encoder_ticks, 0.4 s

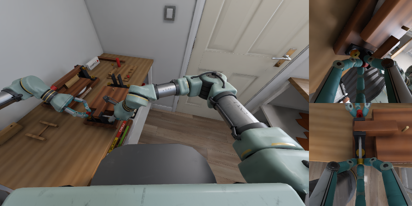R joints 82 5 -94 109 -135 64 -46, 392 198 86, 11 60 -80, 77 -56 -31, 9, tips 0 -17 146, 15 9 146, -2 2 139. L joints 71 73 -81 86 -80 97 -56, 421 368 84, -11 -68 -73, 87 -42 26, 9, tips 0 18 146, 3 -2 140, -15 -8 146. Torso joints 381. Base. Camera 103 2 551, 64 -1 -77, -1 -100 0
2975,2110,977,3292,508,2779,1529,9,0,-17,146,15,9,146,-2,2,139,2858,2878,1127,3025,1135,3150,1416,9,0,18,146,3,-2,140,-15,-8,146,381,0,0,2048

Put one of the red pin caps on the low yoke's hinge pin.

2976,2089,979,3266,514,2778,1524,0,0,-6,140,4,-6,137,-2,2,139,2859,2878,1127,3025,1134,3151,1415,0,0,6,140,2,-1,139,-3,6,137,381,0,0,2048
